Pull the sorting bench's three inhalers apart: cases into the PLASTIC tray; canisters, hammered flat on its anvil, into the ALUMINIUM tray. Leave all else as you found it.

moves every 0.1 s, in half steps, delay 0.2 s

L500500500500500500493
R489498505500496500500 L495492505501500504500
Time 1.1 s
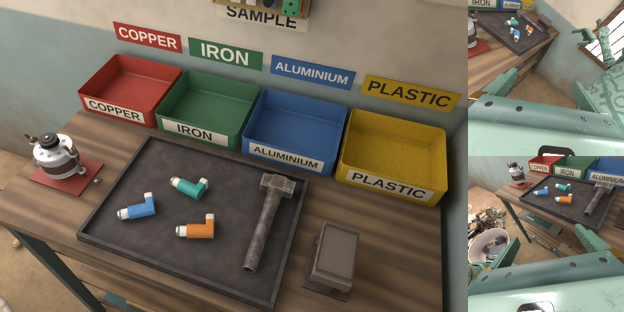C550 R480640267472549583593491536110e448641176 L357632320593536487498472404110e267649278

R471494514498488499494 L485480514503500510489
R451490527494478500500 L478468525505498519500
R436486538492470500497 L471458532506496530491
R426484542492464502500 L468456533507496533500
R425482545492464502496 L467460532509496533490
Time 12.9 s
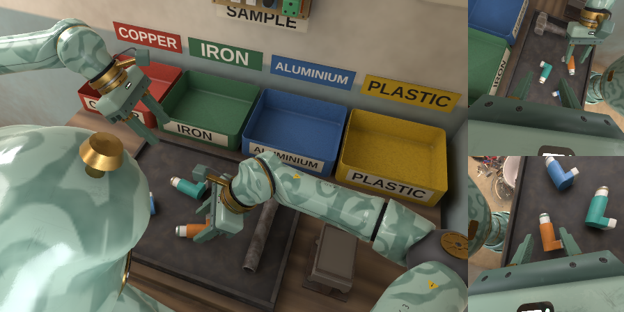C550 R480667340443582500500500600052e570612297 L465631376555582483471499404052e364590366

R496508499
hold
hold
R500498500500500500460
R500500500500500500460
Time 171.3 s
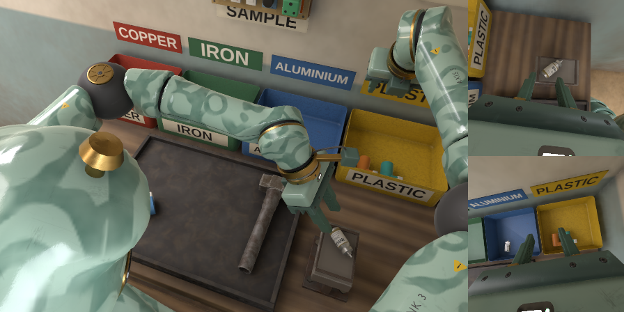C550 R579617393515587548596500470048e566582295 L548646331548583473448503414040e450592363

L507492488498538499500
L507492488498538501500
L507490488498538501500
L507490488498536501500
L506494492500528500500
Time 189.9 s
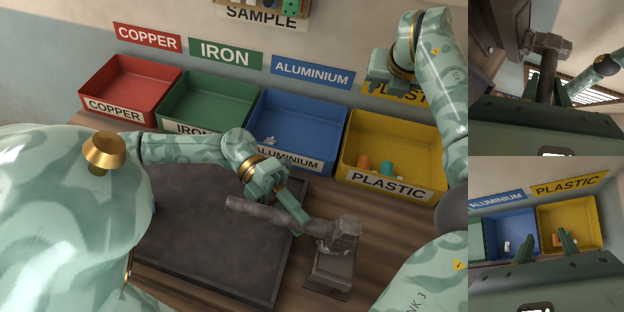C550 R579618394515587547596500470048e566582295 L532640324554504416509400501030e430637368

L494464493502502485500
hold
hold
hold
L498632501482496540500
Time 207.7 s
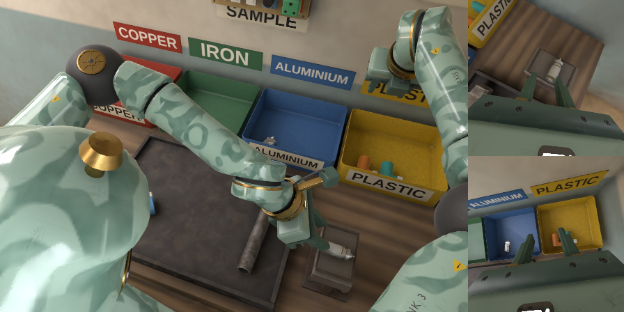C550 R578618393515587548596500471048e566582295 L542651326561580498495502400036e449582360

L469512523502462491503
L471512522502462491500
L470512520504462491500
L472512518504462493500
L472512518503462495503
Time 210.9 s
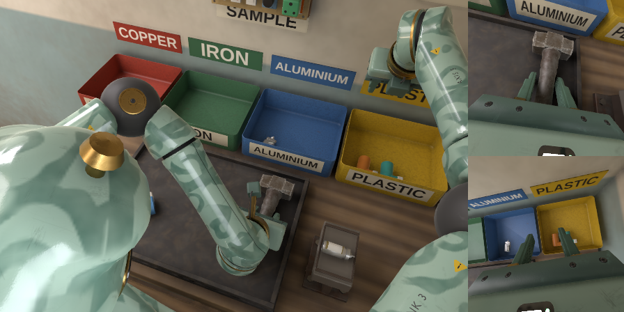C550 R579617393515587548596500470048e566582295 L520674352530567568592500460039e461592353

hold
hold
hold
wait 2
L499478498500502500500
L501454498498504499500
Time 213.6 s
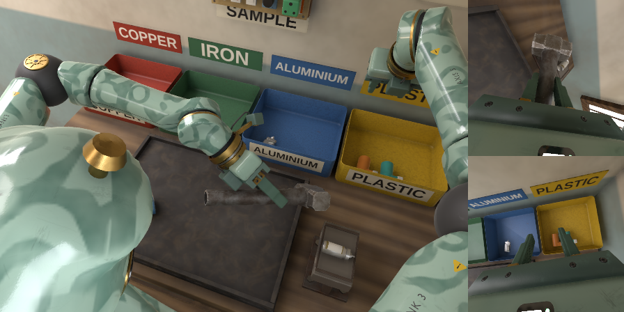C550 R579618393515587548596500470048e567582295 L524644341567566465527435429030e417599378

L513462480472518487500e515552496
L513458478472518487500e519548493
L512460474472520487500e524546489
L513456472471518485500e529542486
L515454469471518485500e531538485
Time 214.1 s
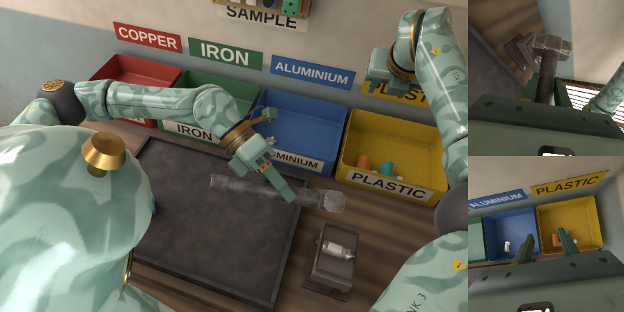C550 R579618393515587547596500470048e566582295 L527634335562547437508417445030e420613377

L514450467469518485500e535534484
L514446465469516485500
L513442463471514485500
L508450469477512485500
L503466481484510488500
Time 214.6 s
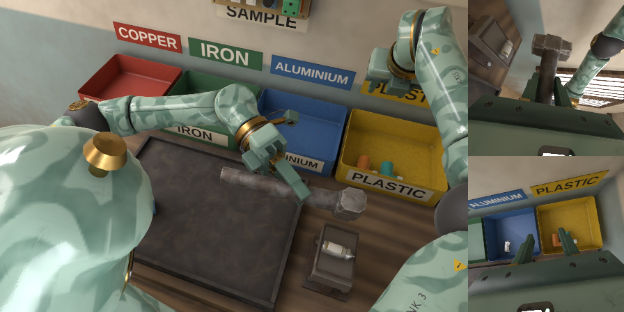C550 R579618394515587547596500470048e566582295 L531622327552520417490405471030e430622373

L500480492490506492500
hold
hold
L499502488495490495500
L500530484488482503500
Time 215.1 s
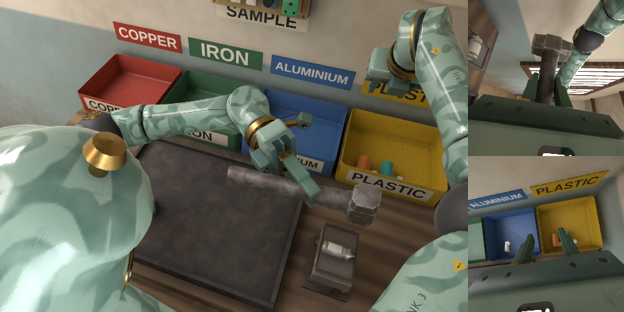C550 R579618393515587548596500470048e566582295 L533615323547506412482403484030e435625370

L501642496476486542500
L503716510470494568500
L500542500493500512500
L494322487523500440500
L490318484524500444500
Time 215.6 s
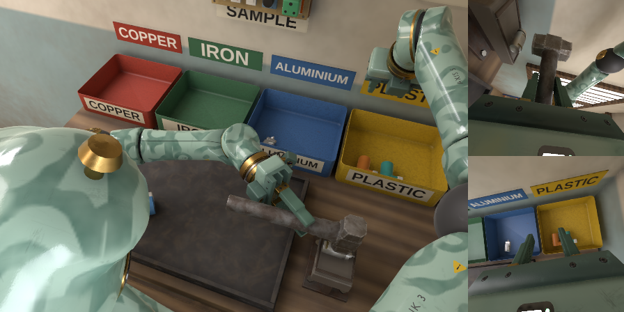C550 R578618393515587548596500470048e566582295 L533642322553508416512401498032e431637367

L489424490510502475500
hold
hold
hold
hold
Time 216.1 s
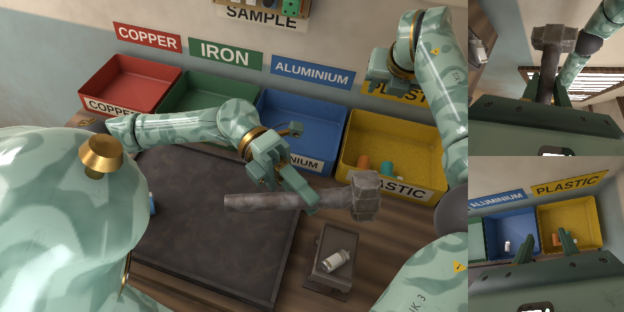C550 R579618393515587547596500471048e566582295 L533617321554502416483402486028e431630370

L497492495
L498492494
hold
L497492497
hold
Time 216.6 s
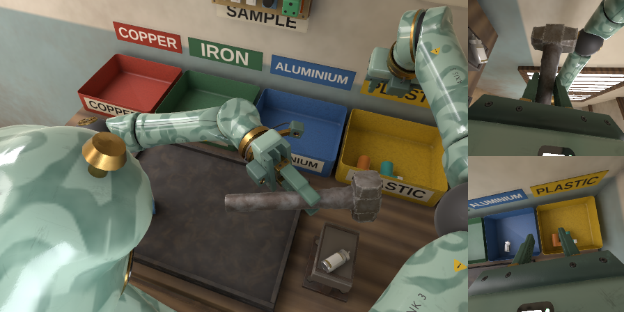C550 R579618393515587548596500470048e566582295 L533616320554502416483402486028e431629370

hold
L493506506506498498500
L490520517513496503500
L482536532522494506500
L474550544531496506500
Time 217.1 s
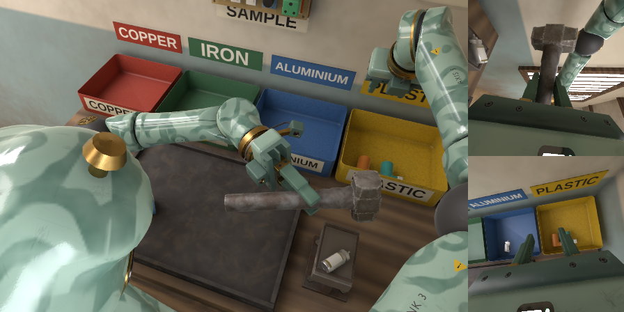C550 R579618393515587548596500470048e566582295 L532617321554505416484403484028e431629371

L470556549535496505500
L469556546535494505500
L470548537534490503500
L473542532534486503500
L478536525532482504500
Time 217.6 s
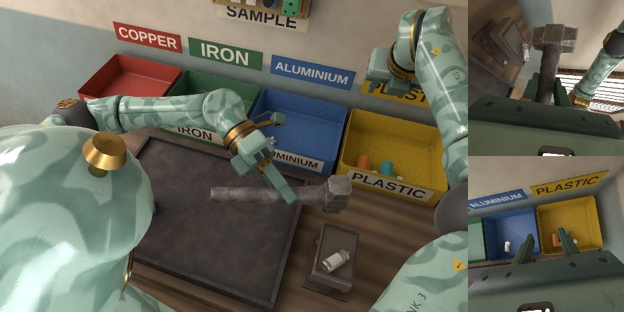C550 R579618393515587548596500471048e566582295 L526632332556533424495410457028e422621376

L484530519530480502500
L489522513525480502500e485448506
L492518510526478503500e490440503
L496514507524476504500e501442498
L497512505522478505500e509444495
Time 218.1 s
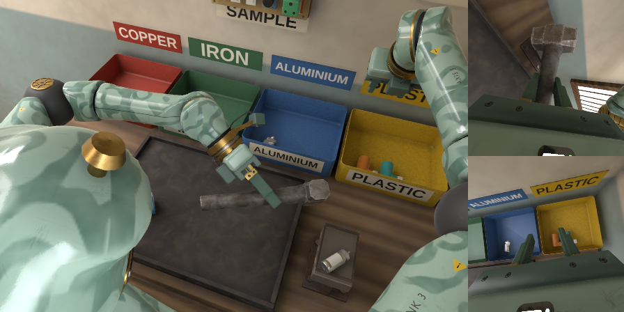C550 R579618393515587548596500470048e566582295 L521644339564557449512427433028e413609379

L499510504520478505500e517448493
L501508504518478504500
L502506506518478506500
L501506504519476507500
L502508506519472509500
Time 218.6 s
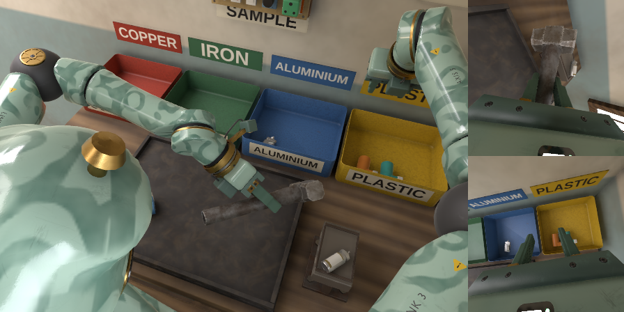C550 R579618394515587547596500470048e566582295 L521649341567571478535444425029e417594377

L502508508519472509500
L505508509520472511500
L502508508520472511500e556464469
L500508506520472511500e562464461
L500508508520474513500e563472458
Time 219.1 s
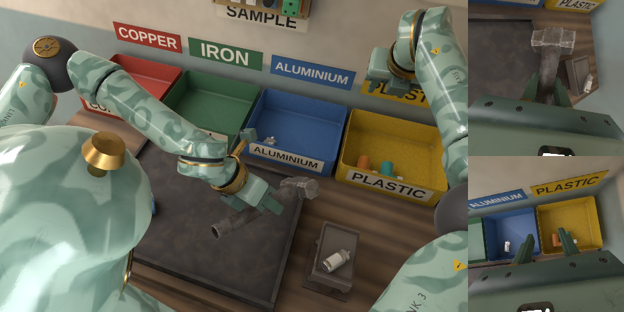C550 R579618393515587547596500470048e566582295 L521654344559581507560463429029e428585372

L500510508521474515500e561482459
L496512509521474515500e564484452
L493514512521476515500e559486451
L491520513523476515500e557494452
L489528513524478512500
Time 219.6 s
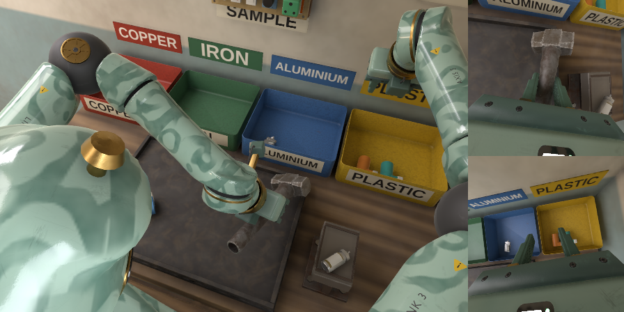C550 R579618393515587547596500470048e566582295 L522659346539585535581486444029e445578362

L487536514524482512500
L490536509517490510500
L495530503509494504500e529532484
L494522502506498500500e514530498
L494526502499500504512e506530507
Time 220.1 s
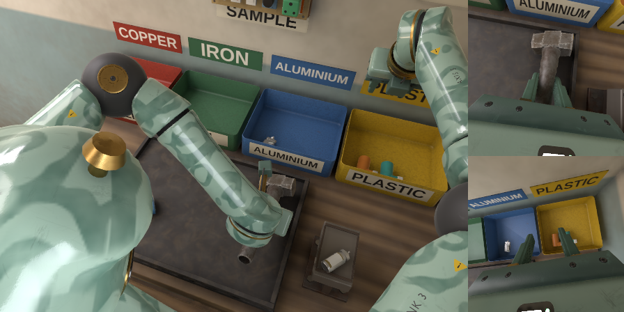C550 R579618393515587548596500470048e566582295 L519668350519581555591507459029e458581351

L497520505e499522511
hold
hold
hold
L497498497500500500500
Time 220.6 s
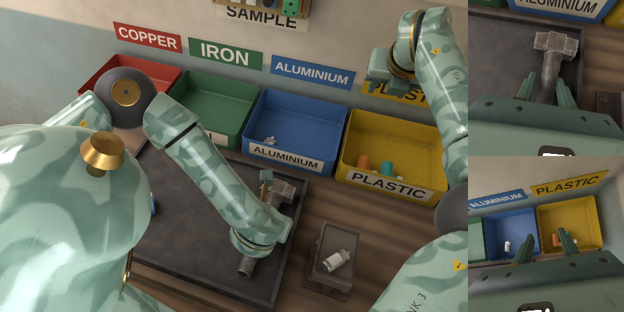C550 R579618394515587547596500471048e566582295 L519673351517579558591510460041e460586351

hold
hold
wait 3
L501502502
L501502504
hold
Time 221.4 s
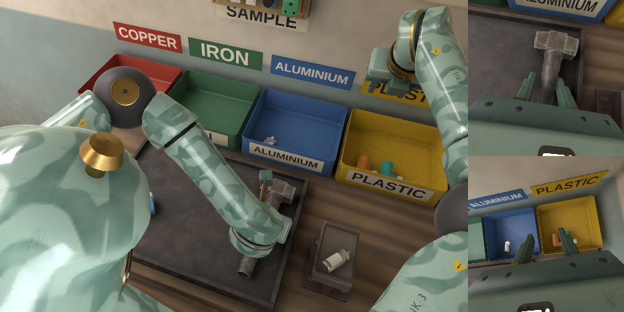C550 R579617393515587548596500470048e566582295 L519673351517579558591509460041e460586351

hold
L499496498
L498482494
L496462486
L503440472500506500500
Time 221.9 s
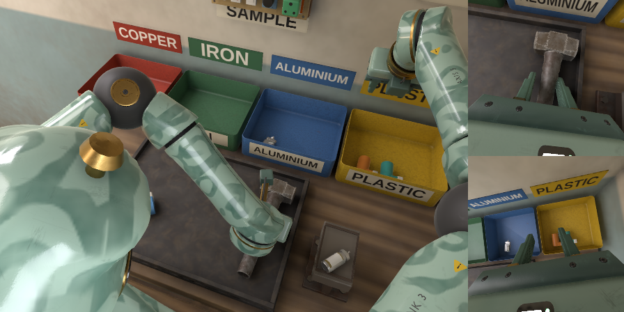C550 R579617393515587548596500470048e566582295 L519673351517579558591510460041e460586352

L511428458498514499500
L522440449498526499500
L529458445495534497500
L535464439495536497500
L539462436495536497500
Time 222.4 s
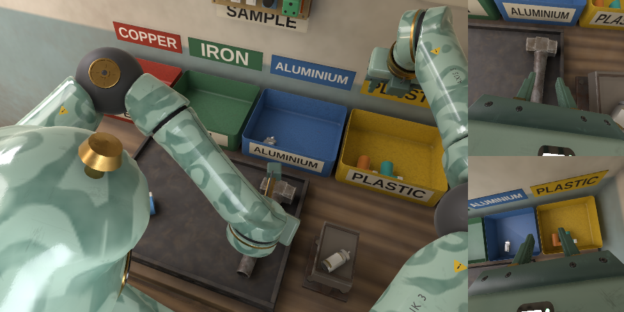C550 R578617393515587548596500470048e566582295 L522658341526580554584508447041e458576349

L540460433493536496500
L545462434493536496500
L550464431493536498500
L555468427496536499500
L548474438498530499500
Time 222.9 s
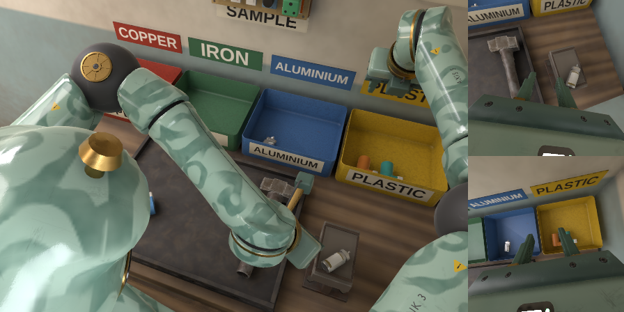C550 R578617393515587548596500470048e566582295 L534648324544582537562502421041e458574347

L534482456499522498500
L519490476
hold
L499498498499500498500
hold
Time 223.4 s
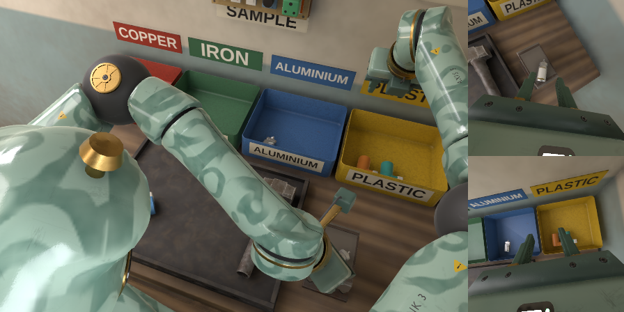C550 R579617393515587548596500470048e566582295 L544643311551582526545501411041e463575342

hold
L503512505
L507526511500502500496
L512540515
L515548519500502500500
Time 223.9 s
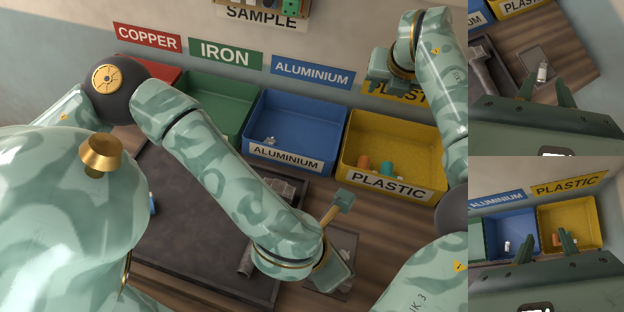C550 R578617393515587548596500470048e566582295 L544645312551582526545500411040e463575343

L514544515
L511534510
L507522504
L505512503
hold
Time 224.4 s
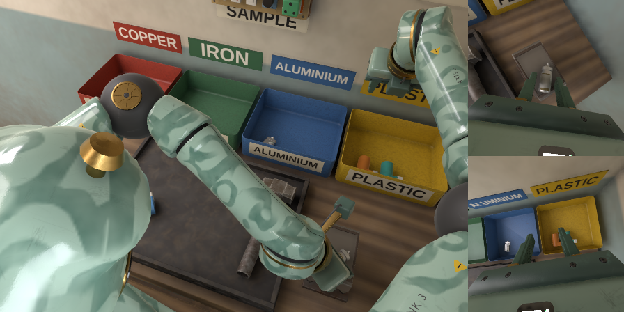C550 R579617393515587548596500470048e566582295 L548656316552582525543500410037e465583344

hold
L498500499500500500464
hold
hold
hold
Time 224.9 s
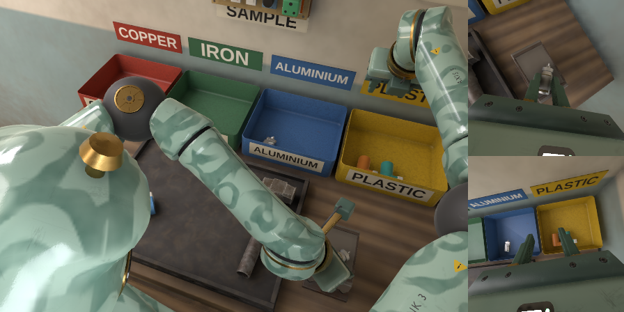C550 R579617393515587548596500470048e566582295 L548657316552582525543500410022e466585344

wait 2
L500492500500504500500
L502484499500510500500
L505484503500522500500
L505488505500530500500
L505494505500536500500
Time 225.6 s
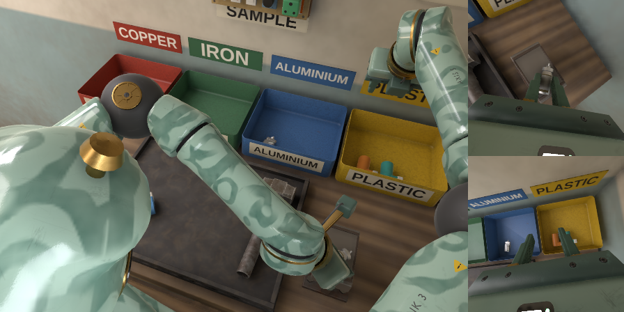C550 R579617393515587548596500471048e566582295 L549655316553582522538500408022e465584345

L505498505500536500500
L505498505500536500500
L505498505500536500500
L505500505499536498500
L505500505499536498500
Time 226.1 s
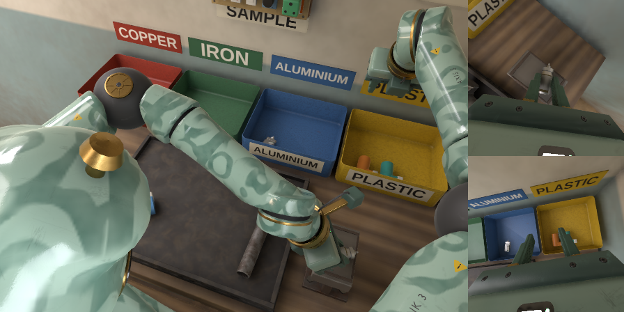C550 R579617393515587548596500471048e566582295 L550654318557582503506500400022e460587352

L503500503500536500500
L503502503500536500500
L503508503500534500500
L501514504500528500500
L501512502500516500500
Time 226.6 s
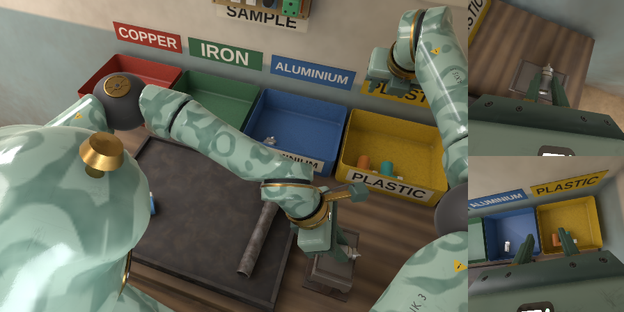C550 R579617393515587548596500470048e566582295 L552654319555582484472500404022e457593357

L500508500502506499510
hold
hold
hold
hold
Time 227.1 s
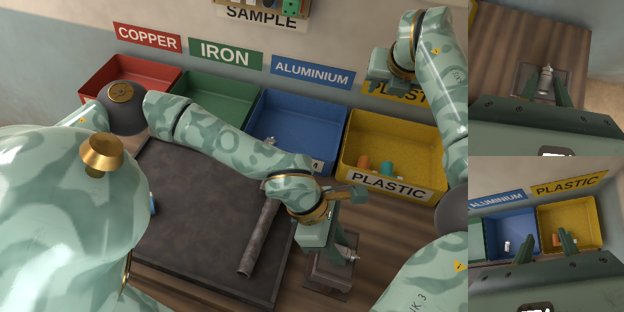C550 R579617393515587548596500470048e566582295 L552657319553582478462500407032e456597358

L498486499
L496472501500496500500
L489468507499486498500e488462503
L483472513501474496503e483452505
L477484516501466496500e483460505
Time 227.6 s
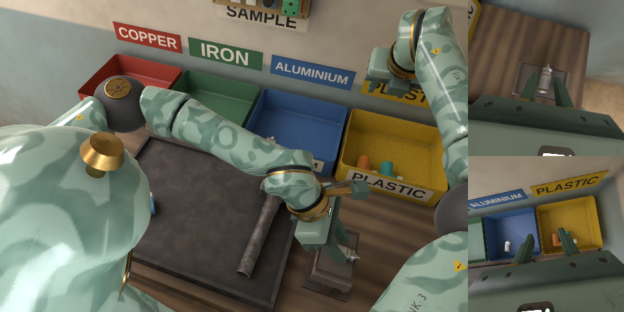C550 R579617393515587548596500471048e566582295 L552653320554582480465500406032e456595358

L476494519499464498500
L476500519499464498500
L476504519499464498500
L476502519501464496500
L476502519501466496503
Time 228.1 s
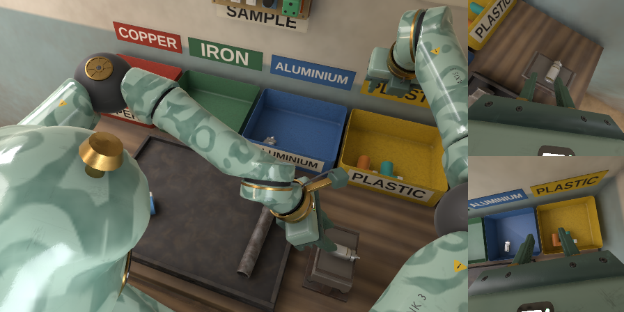C550 R579617393515587548596500471048e566582295 L545651325560580498496501400035e452585360

L476504517501466496500
L473506515503464495504
L473504515505464495500
L474504517505464495500
L472508518503464495500
